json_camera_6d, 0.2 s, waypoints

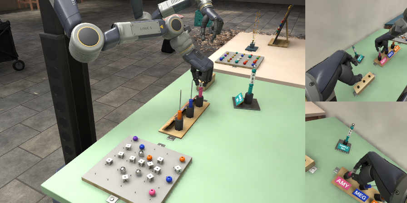R 184 -71 978, 5 82 57, 92 19 -35, 4, tips 15 32 125, 16 59 126, 7 44 72, -10 40 64, -21 39 57. L 241 -277 1132, -21 97 11, -63 -22 74, 18, tips 15 -23 124, 15 -71 126, 6 -43 74, -10 -40 66, -21 -39 59. Base. Camera 487, 0 -88 -47
{"right": {"position": [0.184, -0.071, 0.978], "rotation": [0.393, -0.545, 0.740, 0.918, 0.188, -0.350], "gripper": 0.004, "thumb": [0.015, 0.032, 0.125], "index": [0.016, 0.059, 0.126], "middle": [0.007, 0.044, 0.072], "ring": [-0.010, 0.040, 0.064], "little": [-0.021, 0.039, 0.057]}, "left": {"position": [0.241, -0.277, 1.132], "rotation": [-0.745, -0.085, -0.662, -0.634, -0.219, 0.742], "gripper": 0.018, "thumb": [0.015, -0.023, 0.124], "index": [0.015, -0.071, 0.126], "middle": [0.006, -0.043, 0.074], "ring": [-0.010, -0.040, 0.066], "little": [-0.021, -0.039, 0.059]}, "base": [0.000, 0.000, 0.000]}

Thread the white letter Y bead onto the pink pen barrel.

{"right": {"position": [0.185, -0.070, 0.978], "rotation": [0.391, -0.546, 0.741, 0.919, 0.187, -0.347], "gripper": 0.013, "thumb": [0.015, 0.027, 0.124], "index": [0.015, 0.067, 0.126], "middle": [0.007, 0.044, 0.073], "ring": [-0.010, 0.040, 0.065], "little": [-0.021, 0.039, 0.058]}, "left": {"position": [0.242, -0.277, 1.132], "rotation": [-0.745, -0.085, -0.662, -0.634, -0.219, 0.741], "gripper": 0.019, "thumb": [0.015, -0.023, 0.124], "index": [0.015, -0.070, 0.125], "middle": [0.006, -0.043, 0.074], "ring": [-0.010, -0.040, 0.066], "little": [-0.021, -0.039, 0.060]}, "base": [0.001, 0.000, 0.000]}
